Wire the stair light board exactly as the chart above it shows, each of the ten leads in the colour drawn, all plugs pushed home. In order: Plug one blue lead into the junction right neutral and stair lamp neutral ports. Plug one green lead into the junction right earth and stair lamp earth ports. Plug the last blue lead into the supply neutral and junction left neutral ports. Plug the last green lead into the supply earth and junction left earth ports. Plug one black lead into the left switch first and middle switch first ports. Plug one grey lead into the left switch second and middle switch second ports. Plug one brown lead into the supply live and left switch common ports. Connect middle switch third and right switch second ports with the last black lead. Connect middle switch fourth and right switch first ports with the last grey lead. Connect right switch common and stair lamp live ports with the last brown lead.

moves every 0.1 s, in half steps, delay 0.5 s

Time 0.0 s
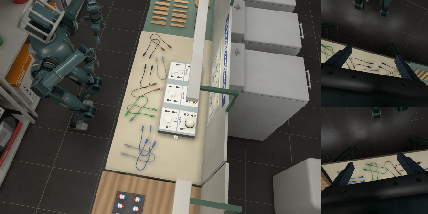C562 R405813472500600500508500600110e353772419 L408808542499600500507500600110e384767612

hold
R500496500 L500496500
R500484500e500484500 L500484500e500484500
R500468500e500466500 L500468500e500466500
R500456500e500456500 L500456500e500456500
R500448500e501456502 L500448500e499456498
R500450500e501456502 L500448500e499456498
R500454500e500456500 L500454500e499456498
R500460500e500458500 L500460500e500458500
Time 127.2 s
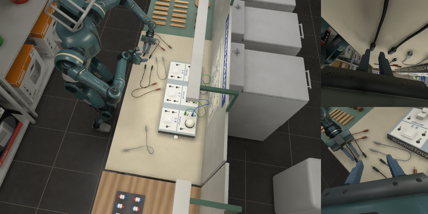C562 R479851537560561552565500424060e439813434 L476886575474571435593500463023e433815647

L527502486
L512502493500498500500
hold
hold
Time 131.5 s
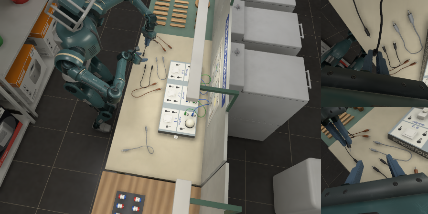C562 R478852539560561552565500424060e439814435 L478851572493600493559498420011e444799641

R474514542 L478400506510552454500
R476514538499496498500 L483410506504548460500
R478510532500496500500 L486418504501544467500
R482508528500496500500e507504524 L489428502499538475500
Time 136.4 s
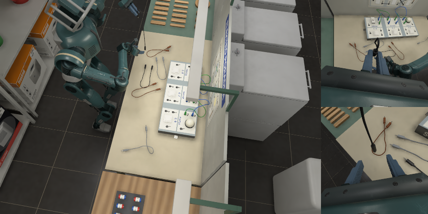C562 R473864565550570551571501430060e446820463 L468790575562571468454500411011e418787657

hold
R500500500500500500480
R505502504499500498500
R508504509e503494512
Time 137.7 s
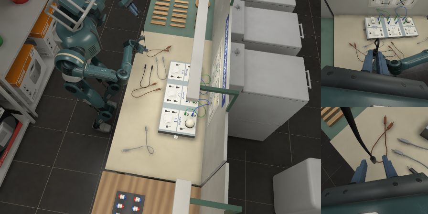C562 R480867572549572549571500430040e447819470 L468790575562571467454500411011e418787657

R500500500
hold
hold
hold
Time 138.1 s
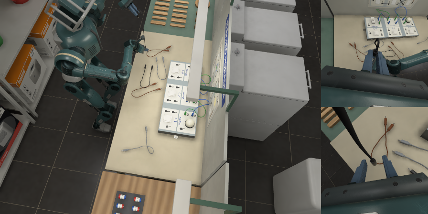C562 R480867572549572550571500430040e447819471 L468790575562571467454500411011e418787657

R499498498
R495496489498502501500 L504506502501502502500
R492494475499504503500 L506512506500502504500
R486490455500506507500 L509522511500504507500
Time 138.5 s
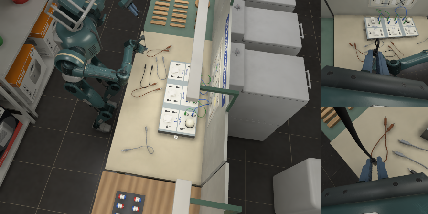C562 R480867572549572550571500430012e447819471 L468790575562571467454500411011e418787657

R480486433500508512500 L514532515502508511500
R473482413499510514500e492486423 L519542519501510513500
R468478402502512518500e488476411 L522548521502510515500
R468474398502514518500 L520554521502510518500
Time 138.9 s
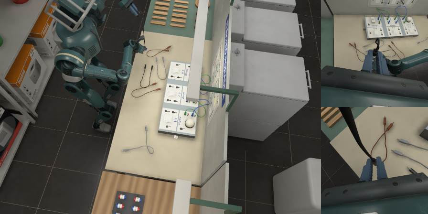C562 R479866569549573548570501428012e447819468 L469792576560572467453499412011e417788658

R469472399502516518500 L518560515502510518500
R472462405500516519500 L515570505502512518500
R478454410500516519500 L511580495500514516500
R483444419499516517500e473452437 L504590483500514516500
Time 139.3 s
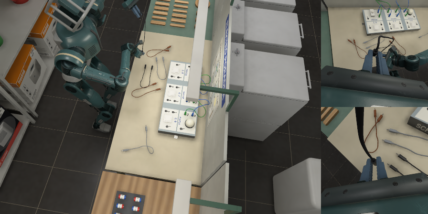C562 R473862550544577545563509423012e445816452 L473802580550579463447494416011e412791659

R487438426498516515500 L499596475499512514500
R490440438498514515500 L497590472498512513500
R492450449497512514500 L497576476500510512500
R494464464499508510500 L498554482500506507500
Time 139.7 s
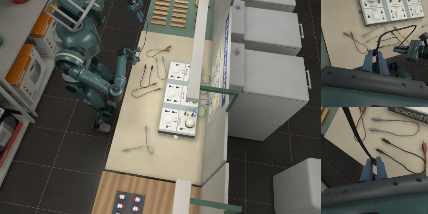C562 R468854532540582542553516417012e439811434 L475815581536584460441487420011e412793660

R498476478499504506500 L500534488499504506500
R498488489499502503500 L500516496
hold
hold
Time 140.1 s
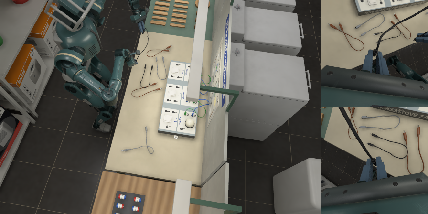C562 R465841517534587536542520411012e434801424 L474836575523587457435480426011e416795658

hold
hold
R513502494 L511500491
R528502488e497502495 L523502481e532496487
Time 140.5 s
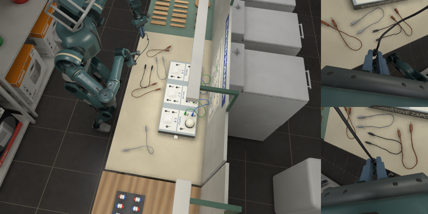C562 R464839515533587536540521411012e432799422 L474839574521587456435479427011e417796658

R547502478500502500500e494498494 L542504465500498500500
R567502471 L558504453500496500500
R585504462497502499500 L574508441500494500500
R598506457 L586512433499494498500
R604506455 L592510427499494498500
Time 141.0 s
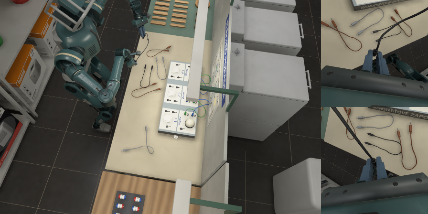C562 R467839514533587536540521411012e432800421 L476840572521587456435479427011e420796657

R604506455 L592508427499494498500
R603506453497502499500 L592510427499494498500
R601508454496502498500 L590512429499494498500
R594514461497500495500 L584518430499496494500
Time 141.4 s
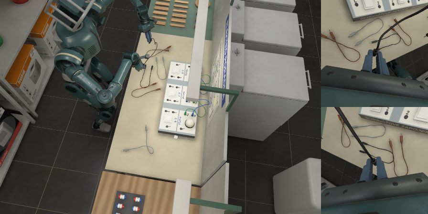C562 R487840505533588534539520410012e432800421 L494842558523587457438479425011e438795647

R586524468498500492500 L579526433499498491500
R576536479497500488500 L567540438499498487500
R567548487497500483500 L559548443497498483500
R557556493497498480500 L549556449497498480500
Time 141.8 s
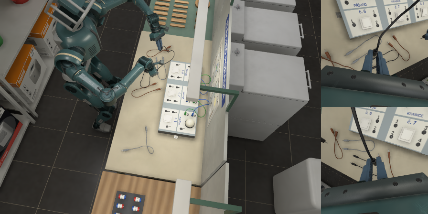C562 R507841496533588533539519410012e435801425 L511844545524587458441479422011e455797629

R547560497497498476500 L543560455497500476500
R537562503499498472500 L534562463498500473500e506530471
R526558505498498471500e493534500 L527560474497500472500
R520550506499500475500 L522550482498500473500
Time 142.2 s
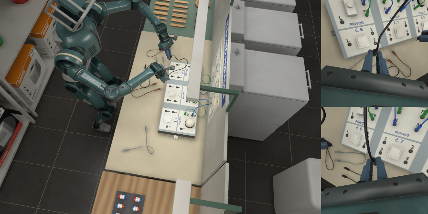C562 R525850491541585532541514410012e439805432 L528854529534584457440484422011e463802614

R520540509501500478500 L515540486498500478500
R518528510501500486500 L516526488498500485500
R518516510499500491500 L514518489
R514508508 L511508491499500498500
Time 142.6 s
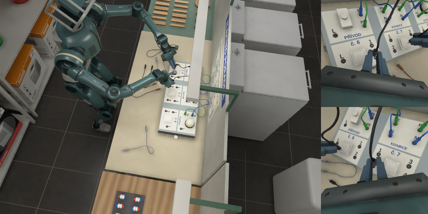C562 R532862491555578531544505410012e439813434 L534865523547576456438494422011e464809606

R508504505 L509504495
R504500502 L504500495
hold
hold
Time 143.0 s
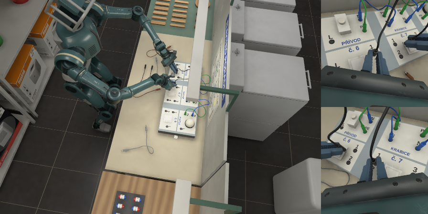C562 R537868492564571531544500410012e439817436 L537872519555570455437500422011e464814603

hold
hold
R503500501 L502502499
R506504501 L505504497502500499500
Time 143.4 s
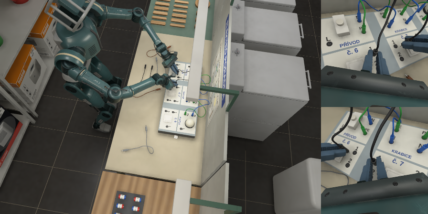C562 R538869493564571531544500410012e439818438 L538872519555570455437500422011e464814601

R507506500502500499500 L507506496
R507508500 L507508496
R507508500502500499500 L506508494
R507506500 L506508494501500502500
R506508501 L505508497
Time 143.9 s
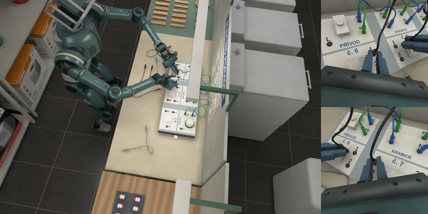C562 R538870493564571531544500410012e439818438 L539873518556570455437500422011e465814601

R503508501 L503508498
R500510500 L500508500
R500510500 L500508500
R500510500 L500508500
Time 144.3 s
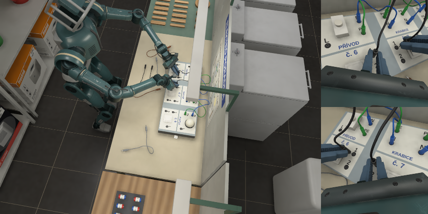C562 R540871493564570532544501410012e440819440 L541874517555570455437500422011e465815598

R500510500501500502500 L500508500
R500510500 L500508500
R500510500 L500510500
R500510500 L500508500
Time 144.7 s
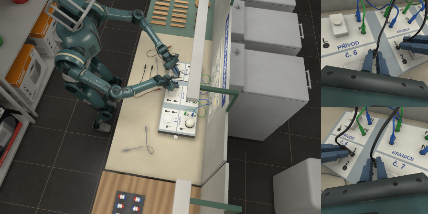C562 R540873493564570532544501410012e440820441 L541876517555570455437500422011e465816597

hold
R500506500500500500500
hold
hold
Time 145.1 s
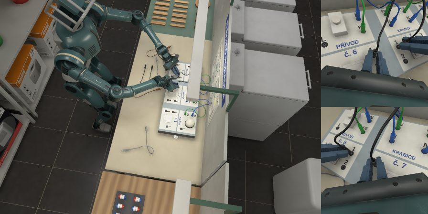C562 R540875493564570532544501410012e440821441 L541877517555570455437500422011e465817597

hold
hold
hold
hold
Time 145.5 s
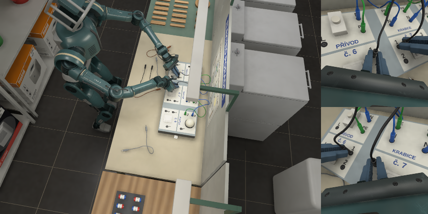C562 R540875493564570532544501410012e440821441 L541877517556570455437500422011e465817597

R500512500 L501514502503500501500
R498520501499500503500 L501522502
R497524499 L499526503502498503500
R497528499498500504500 L499528503
R496532498497500507500 L498532504505500504500
R496532498 L498532504505500504500
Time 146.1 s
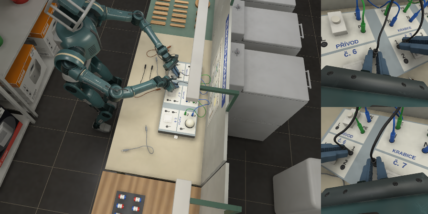C562 R540875493564570532544501410012e440821441 L541877517556570455437501422011e465817597

R496532498 L496534505506500506500
R493536497498500508500 L497538507
hold
hold
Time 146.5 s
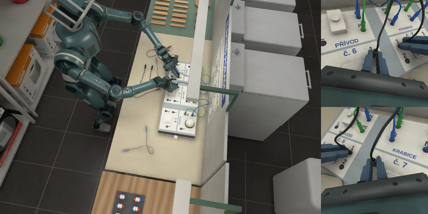C562 R540877493564569532544501410012e440822442 L541879517556570456437501422011e464818596

R499520498499500506500 L499520503503500505500
R502508499499500503511 L502506499502500503512
R503504498 L502504499
hold
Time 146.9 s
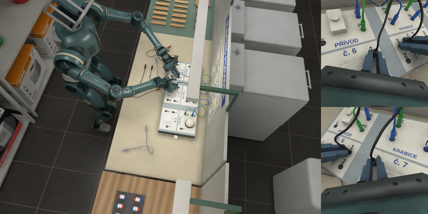C562 R540877493565569532544501410012e440823443 L541879517556569455437501422011e464819596

L500494500500500500500
L498496501
R496496498 L497496502
R490490495 L493490507
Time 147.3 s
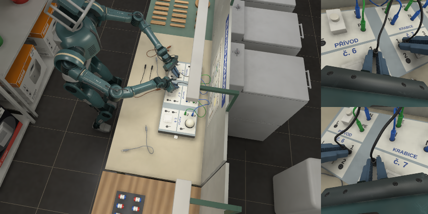C562 R541878493564570532544501410022e440823442 L541881517556570456437501422023e464819596

R480480491 L484480512
R471470487 L475470520
R460458480 L466458528e494474555
R449446475 L455446534e490466565
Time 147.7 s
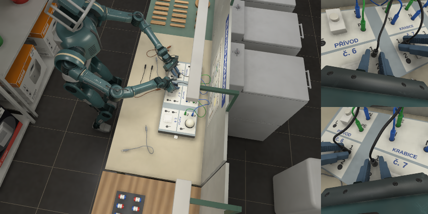C562 R541878493564570532544501410023e440822442 L541880517556570456437501422023e464818596

R441436473499500503500 L449436539502500503500
R437428470497500507500 L446428542503500505500
R435424470496500512500e468448444 L446424542508500509500
R437424470493500516500 L448424541511500514500
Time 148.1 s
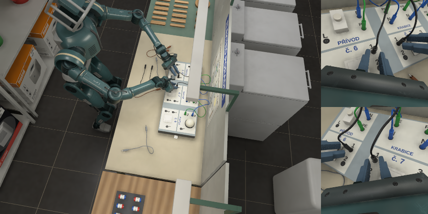C562 R536872491564570532544501410023e436819433 L537875520556570456437501422023e464815605

R446432477493500519500 L455430534512502516500
R456442482491500520500 L465444526512502516500
R469458488493500516500 L475460517511500514500
R481474493496500512500 L486474511508500509500
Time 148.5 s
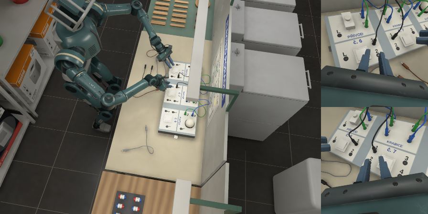C562 R521856484561573530543501410023e429811420 L524858530554573458437501422023e460806619

R491488496 L493488504
L498496501501500502500
L500500500
hold
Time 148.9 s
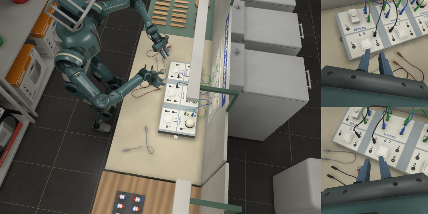C562 R512844480553581526543501410023e426802415 L517846536546581464437501422023e459797623

hold
hold
B501502500
B505508500
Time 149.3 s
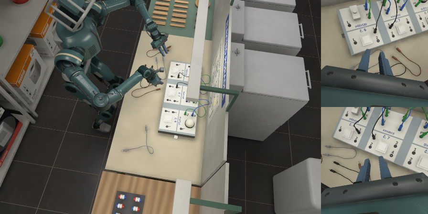C562 R510841479549583525543501410023e426801415 L515843537543583466437501422023e459796623

B510517500
B514524500
B517528500
B518529500
B516527500
